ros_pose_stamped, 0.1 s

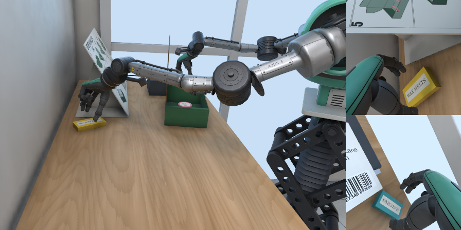R 618 -226 62, -11 -19 -98, 87 -49 0, 63, tips 15 8 125, 24 86 126, 7 85 125, -10 41 66, -21 39 60. L 707 375 51, 19 37 -91, -89 45 0, 73, tips 15 -3 124, 24 -91 126, 6 -91 125, -10 -40 66, -21 -39 60. Base. Camera 105 1055 454, 37 -84 -41, -90 -43 8
right_pose: {position: {x: 0.6182, y: -0.2259, z: 0.0624}, orientation: {x: 0.858, y: 0.501, z: -0.097, w: 0.054}}
right_gripper: {position: 0.0628}
right_thumb: {thumb_x: 0.0152, thumb_y: 0.0078, thumb_z: 0.1246}
right_index: {index_x: 0.0239, index_y: 0.0858, index_z: 0.1258}
right_middle: {middle_x: 0.0065, middle_y: 0.0854, middle_z: 0.1254}
right_ring: {ring_x: -0.0096, ring_y: 0.0405, ring_z: 0.0664}
right_little: {little_x: -0.0214, little_y: 0.0388, little_z: 0.0598}
left_pose: {position: {x: 0.7075, y: 0.3745, z: 0.0511}, orientation: {x: -0.513, y: 0.831, z: 0.111, w: 0.184}}
left_gripper: {position: 0.0734}
left_thumb: {thumb_x: 0.0150, thumb_y: -0.0027, thumb_z: 0.1243}
left_index: {index_x: 0.0240, index_y: -0.0911, index_z: 0.1255}
left_middle: {middle_x: 0.0063, middle_y: -0.0912, middle_z: 0.1251}
left_ring: {ring_x: -0.0098, ring_y: -0.0399, ring_z: 0.0658}
left_little: {little_x: -0.0211, little_y: -0.0388, little_z: 0.0598}
base: {forward: 0.0000, left: 0.0000, turn_left: 0.000}

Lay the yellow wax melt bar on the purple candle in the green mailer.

right_pose: {position: {x: 0.6184, y: -0.2257, z: 0.0622}, orientation: {x: 0.858, y: 0.501, z: -0.097, w: 0.054}}
right_gripper: {position: 0.0630}
right_thumb: {thumb_x: 0.0151, thumb_y: 0.0074, thumb_z: 0.1246}
right_index: {index_x: 0.0238, index_y: 0.0860, index_z: 0.1258}
right_middle: {middle_x: 0.0065, middle_y: 0.0856, middle_z: 0.1255}
right_ring: {ring_x: -0.0097, ring_y: 0.0406, ring_z: 0.0665}
right_little: {little_x: -0.0212, little_y: 0.0388, little_z: 0.0598}
left_pose: {position: {x: 0.7077, y: 0.3746, z: 0.0447}, orientation: {x: -0.511, y: 0.832, z: 0.111, w: 0.184}}
left_gripper: {position: 0.0735}
left_thumb: {thumb_x: 0.0150, thumb_y: -0.0024, thumb_z: 0.1242}
left_index: {index_x: 0.0239, index_y: -0.0908, index_z: 0.1255}
left_middle: {middle_x: 0.0062, middle_y: -0.0914, middle_z: 0.1251}
left_ring: {ring_x: -0.0098, ring_y: -0.0399, ring_z: 0.0657}
left_little: {little_x: -0.0209, little_y: -0.0387, little_z: 0.0599}
base: {forward: 0.0001, left: -0.0001, turn_left: 0.000}
